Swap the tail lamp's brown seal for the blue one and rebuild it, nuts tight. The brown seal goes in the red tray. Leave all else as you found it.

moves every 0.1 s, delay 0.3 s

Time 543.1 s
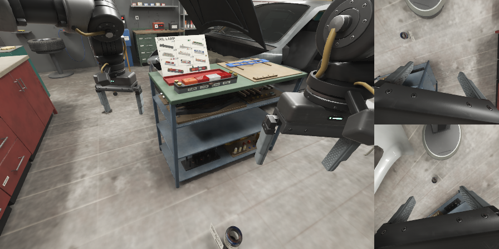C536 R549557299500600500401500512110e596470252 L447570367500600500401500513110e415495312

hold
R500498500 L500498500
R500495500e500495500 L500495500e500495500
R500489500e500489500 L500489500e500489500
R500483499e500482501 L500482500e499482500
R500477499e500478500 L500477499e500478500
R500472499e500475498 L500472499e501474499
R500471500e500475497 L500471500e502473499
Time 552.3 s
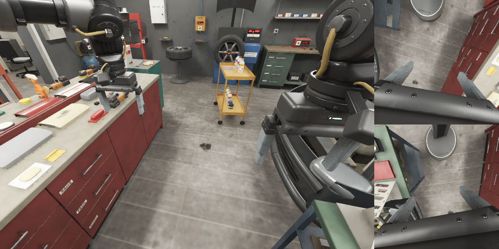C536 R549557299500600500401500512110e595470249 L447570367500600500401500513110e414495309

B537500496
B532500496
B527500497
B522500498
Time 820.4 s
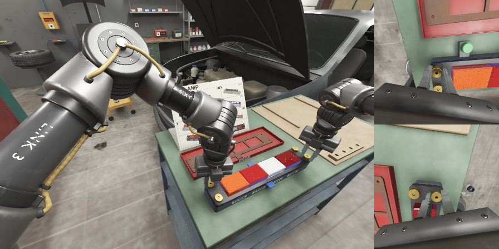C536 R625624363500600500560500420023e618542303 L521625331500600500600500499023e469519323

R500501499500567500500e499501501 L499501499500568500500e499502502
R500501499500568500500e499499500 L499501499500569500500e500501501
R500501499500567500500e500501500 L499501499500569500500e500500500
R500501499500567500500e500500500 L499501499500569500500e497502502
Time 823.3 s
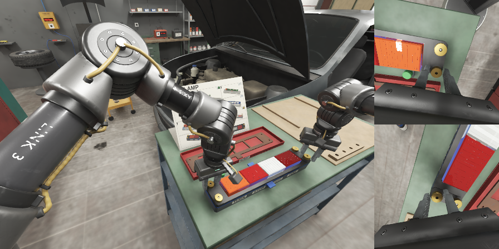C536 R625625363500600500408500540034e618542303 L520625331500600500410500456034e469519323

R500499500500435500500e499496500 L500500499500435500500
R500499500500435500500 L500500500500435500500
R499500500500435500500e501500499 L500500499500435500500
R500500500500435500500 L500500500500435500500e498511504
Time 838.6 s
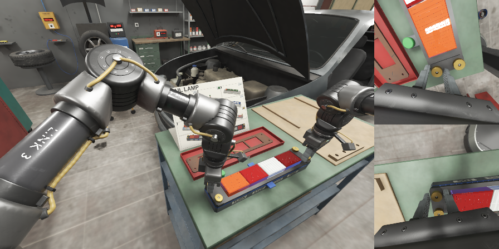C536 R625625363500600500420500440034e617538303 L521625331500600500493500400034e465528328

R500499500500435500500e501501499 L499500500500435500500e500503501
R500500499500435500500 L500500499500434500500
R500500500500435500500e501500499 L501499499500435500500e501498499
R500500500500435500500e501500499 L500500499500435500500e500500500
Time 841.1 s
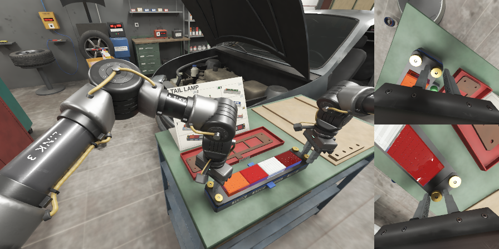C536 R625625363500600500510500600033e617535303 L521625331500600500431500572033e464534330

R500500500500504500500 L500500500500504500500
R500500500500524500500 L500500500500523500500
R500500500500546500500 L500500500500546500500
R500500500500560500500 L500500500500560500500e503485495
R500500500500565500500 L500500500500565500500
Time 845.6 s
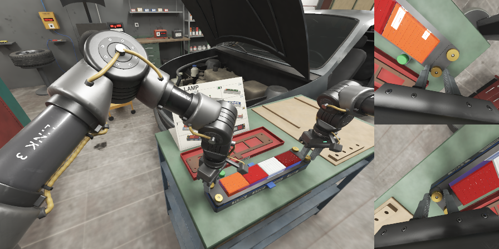C536 R625625363500600500401500488034e618540303 L520625331500600500445500417034e468522325

R500500500500434500500 L500500500500435500500
R500500500500435500500e500502500 L500500500501435500500
R500500500500435500500e500501500 L500500500501435500500
R499500500500435500500 L500500500500434500500
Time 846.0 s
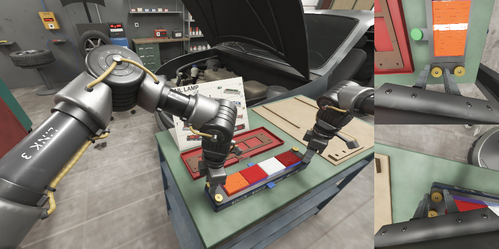C536 R625625363500600500443500418034e617538303 L520625331500600500526500403034e465528328

R500499500500435500500e501499500 L500500500500435500500e499505501
R499499500500435500500e501501499 L500500499500436500500e501501500
R500500499500435500500 L500500499500435500500e502495498
R500500499500435500500e501501499 L500500499500435500500e500500500
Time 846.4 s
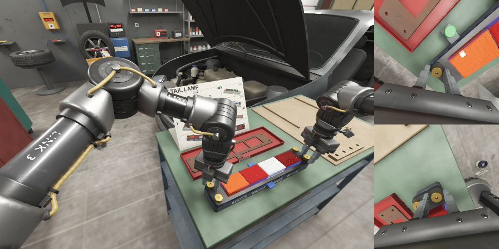C536 R625626363500600500523500403034e617538303 L521625331500600500589500455034e463534330

R500500500500434500500 L499500500500434500500e500501500
R500500500500435500500e502502499 L499500500500435500500e500501500
R500499501500435500500e501501500 L499500500500435500500e500500500
R500500500500436500500e502503499 L500500500500435500500e502497499
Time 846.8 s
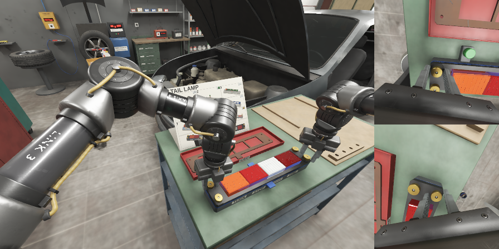C536 R625625363500600500588500453034e617538303 L521625331500600500593500537034e464533330

R500500500500435500500 L500500500500435500500
R500500499500435500500e500500500 L500500500500435500500e500499500
R500499500500434500500e501502500 L500499500500435500500
R500500500500435501500 L500499500500435500500e500497499
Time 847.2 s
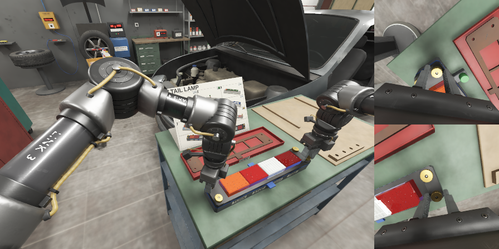C536 R625625363500600500594500535034e618539303 L521626331500600500534500594034e464533330

R500500500500438501500 L500500499500438500500e499500500
R500499500500458500500e499497500 L500500500500458500500
R499499500 L499500500500481500500
R499500499500496500500
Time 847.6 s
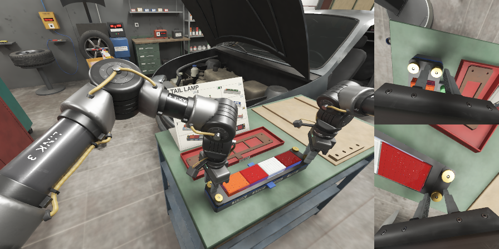C536 R625625363500600500536500593034e618538303 L521625331500600500452500588034e464534330

L500500500
R500500500
hold
R500500500500500500466 L500500499500500499466
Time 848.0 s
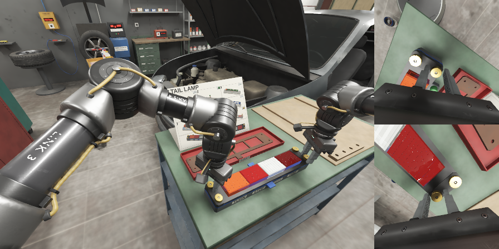C536 R625625363500600500510500600034e618538303 L520625331500600500431500572034e464534330

hold
hold
hold
hold
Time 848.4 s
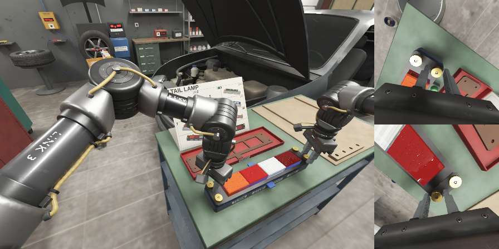C536 R625625363500600500510500600033e617538303 L521625331500600500431500572034e464534330

hold
R500500500500513500500 L500500500500512500500
R500500500500535500500 L500500500500534500500
R500500500500555500500 L500500500500554501500e505487495
R500500500500564500500 L500500500500562501500
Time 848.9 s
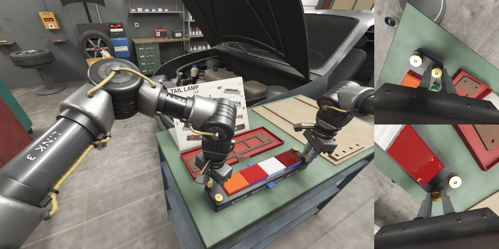C536 R625625363500600500510500600023e618538303 L521625331500600500431500572023e463534330

R500500500500565500500 L500500500500563500500
R500500500500565500500e500505501 L500500500500564500500e506484493
R500500500500565500500e499501501 L500500500500564500500
R500500500500565500500e499497500 L500500500500564500500
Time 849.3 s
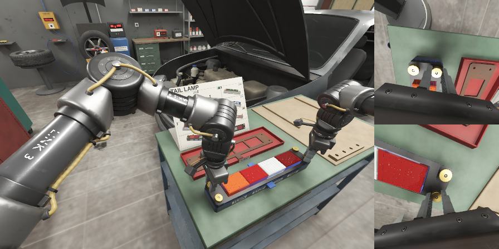C536 R625626363500600500563500578023e618541303 L521626331500600500480500598023e464531329

R500500500500565500500 L500500500500563500500
R500500500500565500500e500501500 L500500500500563500500
R500500500500566500500e500500500 L500500499500564500500
R500500500500565500500 L500500499500563500500e504491495
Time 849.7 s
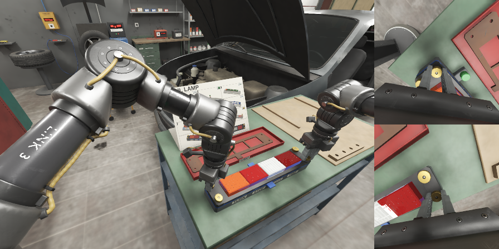C536 R625625363500600500600500495023e618542303 L521626331500600500566500575023e467524326

R500500500500564500500e500500500 L500500499500563500500
R500500500500565500500e500499500 L499500499500563500500e499500500
R500500500500565500500e499497500 L499500499500564500500
R500500500500565500500e500499500 L499500499500564500500e497503502
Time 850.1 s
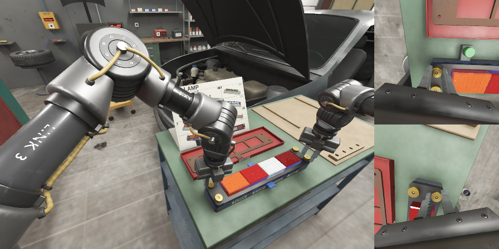C536 R625626363500600500570500428023e618543303 L521626331500600500599500512023e469520324

R500500500500565500500e500500500 L499500499500564500500
R500500499500565500500e500500500 L499500499500563500500e497502502
R500500500500565500500e500500500 L499500500500563500500e498502502
R500500499500566500500 L499500500500564500500e497503502
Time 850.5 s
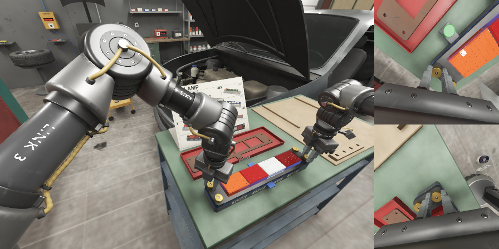C536 R625625363500600500493500400023e618542303 L521626331500600500577500436023e469519323

R500500500500554500500e500501500 L499500500500553500500
R500500499500532500500 L500500500500531500500
R500500500500512500500 L500500500500512500500
hold
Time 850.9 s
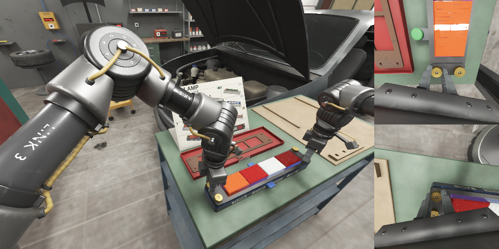C536 R625625363500600500416500446025e619543303 L521625331500600500497500400025e469520323

hold
R500500500500501500520 L500500500500500500520
hold
hold
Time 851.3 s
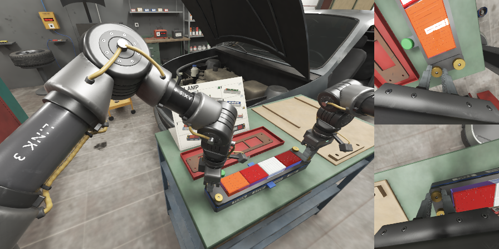C536 R625625363500600500408500461025e618542303 L520625331500600500480500402024e469519323

hold
hold
hold
R499498500 L500498500
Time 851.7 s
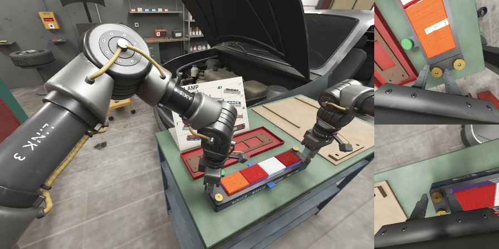C536 R625625363500600500408500462045e618542303 L521625331500600500480500402043e469519323

R499491500 L500491500
R499482500 L500482499
R500470498e498478497 L499470498
R499461495e498471495 L499461495
R498452487e505460485 L498453487
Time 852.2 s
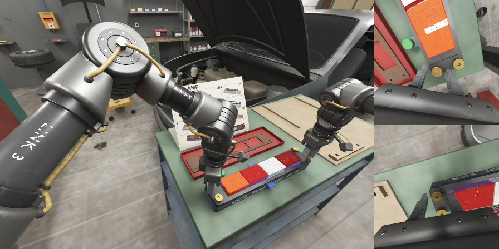C536 R625624363500600500408500462045e618542303 L521624331500600500479500402044e469519323

R496449477e512455475 L497450476
R497452466e520455465 L496453467
R496458460e521461462 L495458462
R497470465e516470468 L495470466
